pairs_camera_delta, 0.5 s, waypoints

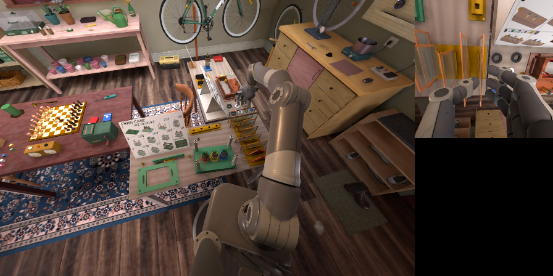R 268 -252 1030, -2 45 89, -25 -87 43, 13, tips 0 -22 174, 30 15 177, 0 14 177, -30 15 177. Base. Head 16 58. Camera 946, 0 -52 -85

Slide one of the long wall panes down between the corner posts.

position x=+9 y=+5 z=+14 rotation rx=-2.9 ry=+0.6 rz=-0.8 grip=-2 thumb thumb_x=+0 thumb_y=+3 thumb_z=+1 index index_x=+0 index_y=+1 index_z=+1 middle middle_x=+0 middle_y=+1 middle_z=+1 ring ring_x=+0 ring_y=+1 ring_z=+1 | base forward=+0 left=+0 turn_left=+0.0 | head pan=-0.1 tilt=+0.0
